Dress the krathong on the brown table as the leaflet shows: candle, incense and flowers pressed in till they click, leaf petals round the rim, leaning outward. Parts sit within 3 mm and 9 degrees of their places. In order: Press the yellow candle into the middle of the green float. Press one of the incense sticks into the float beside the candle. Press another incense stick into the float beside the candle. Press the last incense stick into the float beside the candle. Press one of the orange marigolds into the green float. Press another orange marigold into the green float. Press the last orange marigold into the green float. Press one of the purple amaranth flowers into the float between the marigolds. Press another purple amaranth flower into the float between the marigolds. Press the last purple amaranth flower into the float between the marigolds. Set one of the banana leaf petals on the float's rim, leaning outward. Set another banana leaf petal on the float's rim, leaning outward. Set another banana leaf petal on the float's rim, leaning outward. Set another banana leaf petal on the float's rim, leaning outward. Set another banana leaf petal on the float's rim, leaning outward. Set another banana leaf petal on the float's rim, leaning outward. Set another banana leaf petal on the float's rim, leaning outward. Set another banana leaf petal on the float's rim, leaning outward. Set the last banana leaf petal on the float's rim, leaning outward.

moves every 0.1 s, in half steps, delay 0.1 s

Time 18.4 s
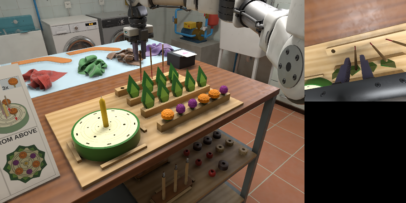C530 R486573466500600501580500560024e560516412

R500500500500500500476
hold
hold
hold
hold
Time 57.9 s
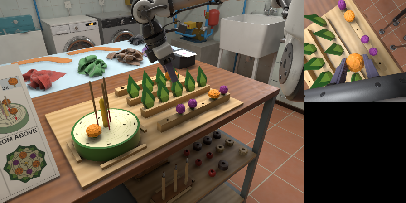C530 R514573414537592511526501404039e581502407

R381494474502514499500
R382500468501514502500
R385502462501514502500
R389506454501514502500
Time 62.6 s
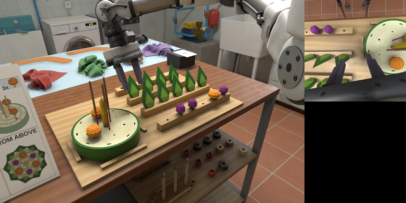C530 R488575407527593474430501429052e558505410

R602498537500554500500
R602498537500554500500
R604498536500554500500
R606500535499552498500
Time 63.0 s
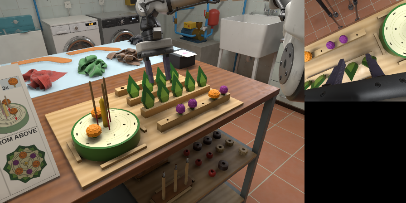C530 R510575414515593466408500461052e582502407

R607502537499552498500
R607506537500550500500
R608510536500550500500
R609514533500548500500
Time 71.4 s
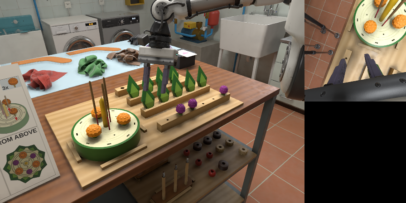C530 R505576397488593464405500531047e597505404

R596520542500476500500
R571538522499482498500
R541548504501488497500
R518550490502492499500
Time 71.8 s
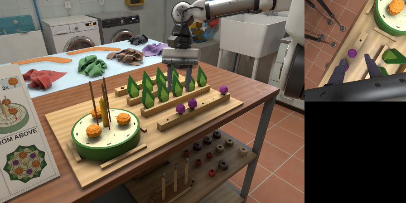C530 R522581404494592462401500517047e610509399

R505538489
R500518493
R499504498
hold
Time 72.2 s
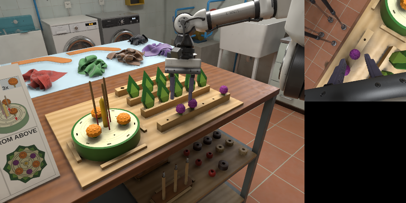C530 R523587403495593463401500514047e611512399

hold
R500514493499500498494
R499528488
R499538484
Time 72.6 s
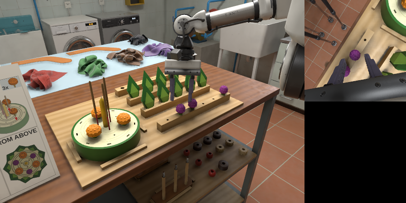C530 R523589402495593463401501514047e610513399

R497540485
R498532487
R497520492
R499510496
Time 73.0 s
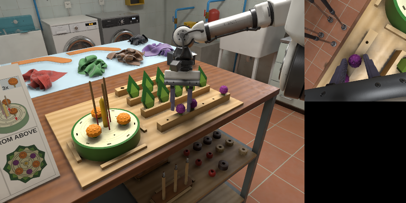C530 R523596399495593463401501514041e610516400

hold
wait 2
R500500500500500500460
hold
hold
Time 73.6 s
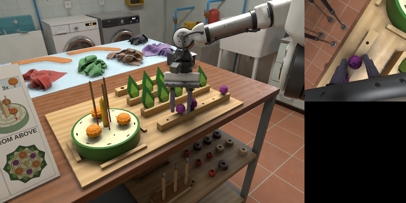C530 R523597399495593463401501514041e610517400

hold
hold
hold
R500488500
R500466500
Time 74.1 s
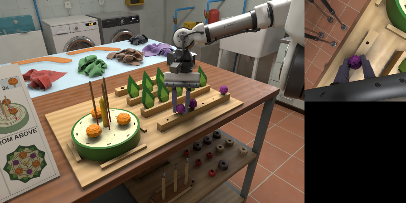C530 R523597399495593463401501514029e610517400

R494444499500498500500e499478496
R482432495501492502500e493478500
R458432495500484500500e461476517
R426442501500474500500
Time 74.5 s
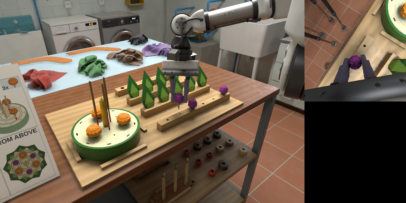C530 R520585398496593463401500511029e610513399

R399456508498466501500
R387466511498462501500
R385474512500458500500
R386480509500456500500
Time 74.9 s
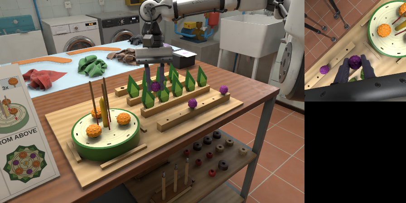C530 R500576400506593462401500486029e589510408

R384484503501454502500
R386488495501452502500
R390490483501450502500
R395494469503448501500
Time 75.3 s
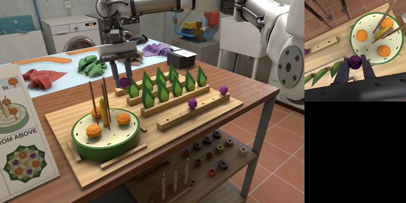C530 R476573400518592466411500454029e559511411

R404502451503448501500
R417510430501450502500
R438524419500454500500
R459540417500460500500
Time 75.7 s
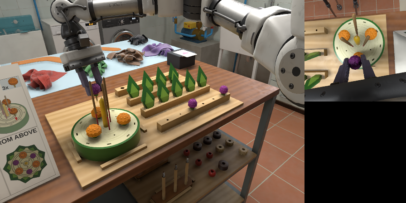C530 R457574389528593475434500425029e533513406

R476548436500470500500
R491548465501484502500
R499536488501494502500
R501518497
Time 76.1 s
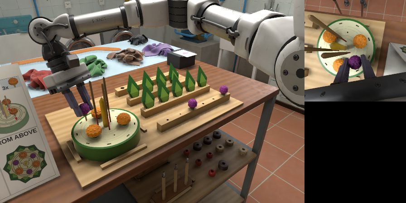C530 R453583378533593482449501414029e523517402

hold
hold
hold
R501506502
R499514503
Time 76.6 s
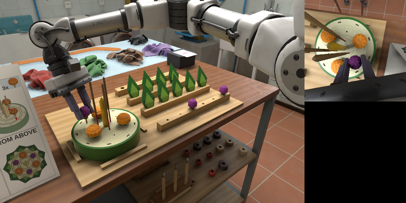C530 R453584377532593482449501414029e523518402

R498520501
R500520500
R500520500
R500518500
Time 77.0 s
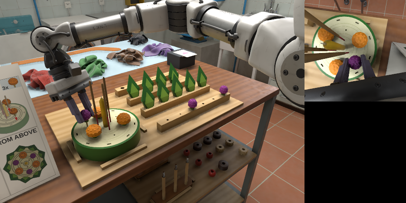C530 R453588378532593482449501414029e522520402

R500520500
R500520500
R500518500
R500514500
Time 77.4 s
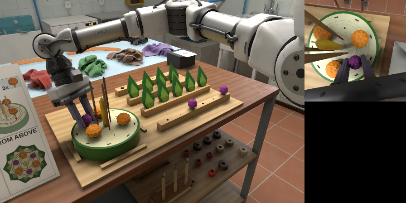C530 R453592378532593482449501414029e522522402

R500508500
hold
hold
R501506502500500500514
R501506502500500500508
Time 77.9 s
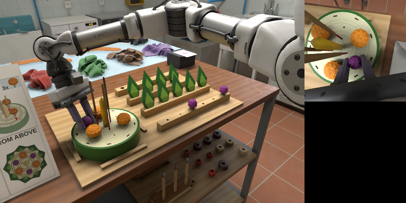C530 R453593378533593482449501414029e522523402

hold
hold
R497488502
R489468505
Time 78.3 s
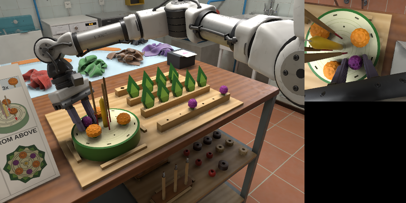C530 R453594378533593482449501414037e522523402

R487448516498494501500
R494434531498486501500
R517432551500478500500
R550440567500468500500e539446512
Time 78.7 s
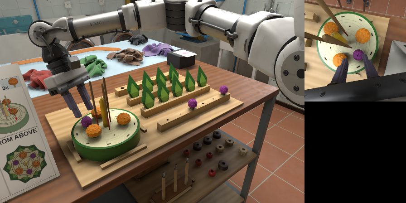C530 R451583382533593483455500411037e521519402

R577452576500460500500e564442520
R596464571500456500500e584454525
R606478561502454499500e594466526
R614486551502454499500
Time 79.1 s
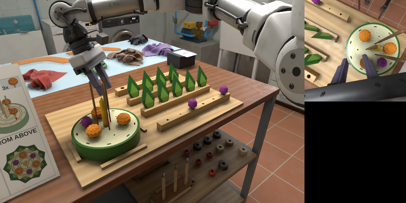C530 R468574397536593493482500402037e534509405

R616492540501454497500
R621496532499454498500
R620502525500454500500
R622508517500456500500
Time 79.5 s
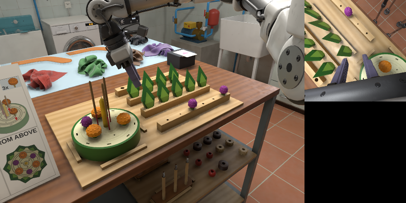C530 R492572405537593506516500401037e556503409

R621516508501456497500
R619524502501458497500
R611534497500462500500
R603546496500466500500e609526475
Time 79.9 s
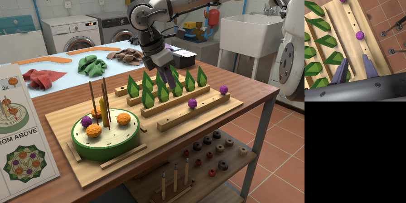C530 R517576406534593517546500411037e582501407

R580554497499474498500e584538482
R547552502499484498500e545536491
R521538505
hold
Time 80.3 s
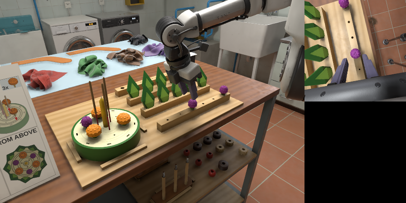C530 R531586406530593522560500420037e600506403

R501504502500500500500
hold
hold
R504512502
R509526506
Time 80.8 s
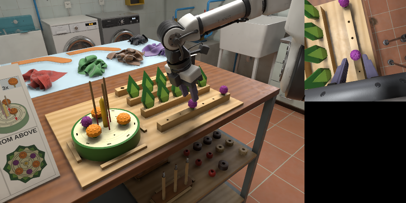C530 R532587407530593522560500420037e600507403

R513538508
R513540508
R510532508
R506520506
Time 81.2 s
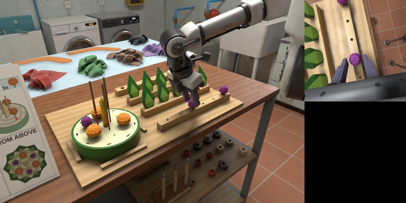C530 R534594408530593522560500420037e601511403

R504508502
hold
R500500500
hold
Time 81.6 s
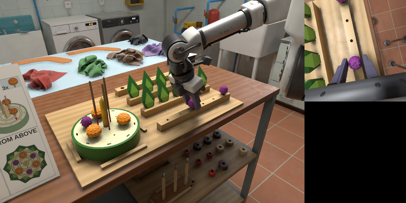C530 R535597409530593522560500420037e602512403

R500500500500500500464
hold
R500500500
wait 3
R500496500
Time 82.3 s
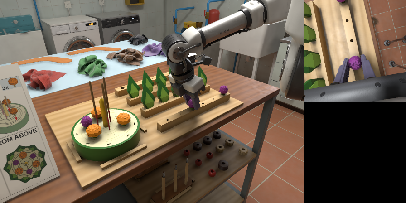C530 R535597409530593522560500420029e602512403

R500478500
R497458499500498500500
R489442498500490500500
R474436493500478500500
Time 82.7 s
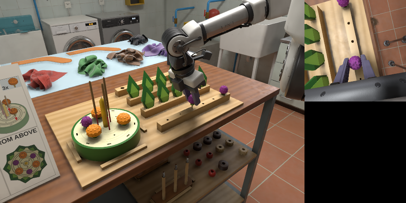C530 R534591409530593522561500421029e603509402

R446442476500466500500
R422452459500456500500
R410466442500450500500
R408476432500450500500e416492525
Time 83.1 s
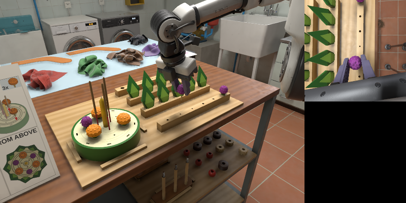C530 R522580403523593530579500439029e596503403

R410484423499452503500e409500523
R410486421499454503500e402504520
R410490421498454501500e396502514
R406494421498456501500
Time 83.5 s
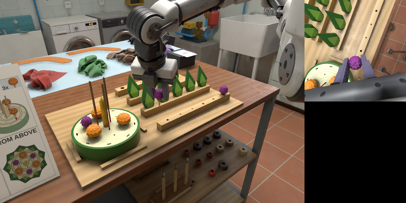C530 R504576387511593536595501470029e577501408

R400500427498458501500
R399506436500460500500
R403518452500464500500
R414528469499470503500
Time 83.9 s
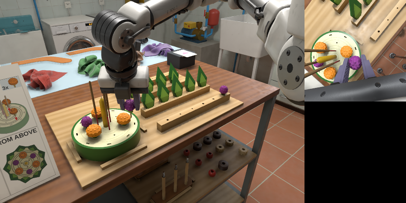C530 R483577373500593537600500499029e553502408

R445536486499480503500
R476536497498488501500
R494524502
hold
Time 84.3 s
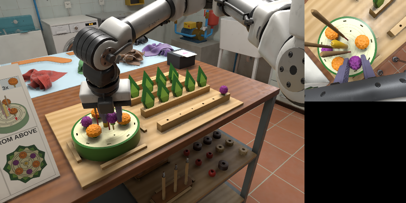C530 R473584370495593536599501512029e542506407

hold
hold
R502508499
R502516499
R500518500
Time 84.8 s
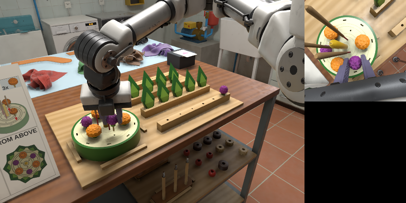C530 R473585370495593536599501512029e542507407

R500518500
R500518500
R500520500
R500520500
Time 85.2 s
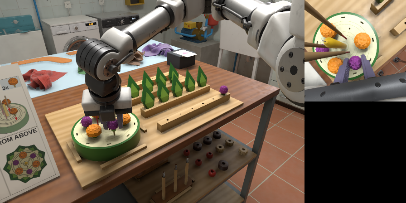C530 R473589370495593536599501512029e541509408

R500520500
R500518500
R501514502
R500508500
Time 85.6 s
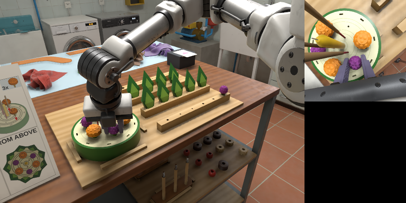C530 R473592370495593536599501512029e540511408

hold
R500506500500500500500
hold
R500506500500500500515
R501506502500500500512
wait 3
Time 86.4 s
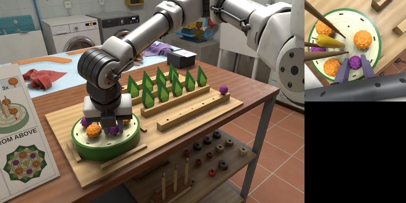C530 R473593370495593536599501512029e539511408

R500502500
R501496497
R501480490e500496500
R504460485500502500500
